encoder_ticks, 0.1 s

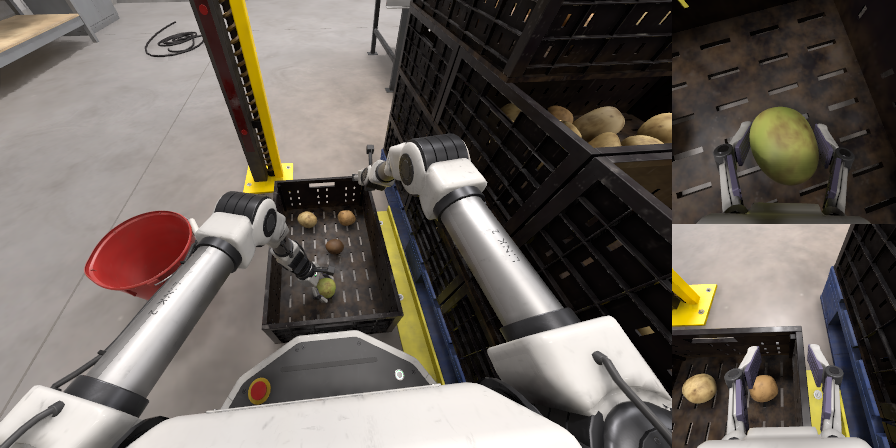R joints 99 -7 59 24 11 161, 834 -183 248, 76 0 -65, 0 -100 0, 60. L joints 86 -18 74 -111 32 -158, 475 -7 38, -17 -49 -86, -94 33 0, 74. Torso joints 73. Camera 130 -7 878, 61 -6 -79, -9 -100 0
3175,1972,2721,2318,2172,3883,60,3025,1846,2894,788,2412,251,74,73

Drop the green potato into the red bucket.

3175,1972,2721,2318,2172,3884,60,3117,1853,2993,872,2432,229,64,73
